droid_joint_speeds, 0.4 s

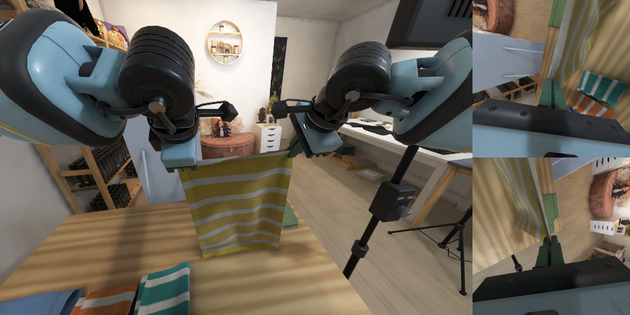R joints 141 32 -90 98 -92 77 -40, 571 -96 715, 57 19 -80, 76 25 60, 3. L joints 146 32 -88 112 -95 102 3, 491 147 715, 57 19 -80, -77 -23 -60, 3. Torso joints 435. Base. Head 6 26. Camera 189 9 877, 90 9 -44, 10 -100 0

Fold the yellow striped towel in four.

[-0.03, 0.12, -0.01, 0.29, 0.28, 0.26, 0.12, 1.00, -0.12, 0.00, 0.10, 0.24, 0.40, 0.02, 0.35, 0.96, 0.000, 0.000, 0.000, 0.000, 0.00, 0.00]
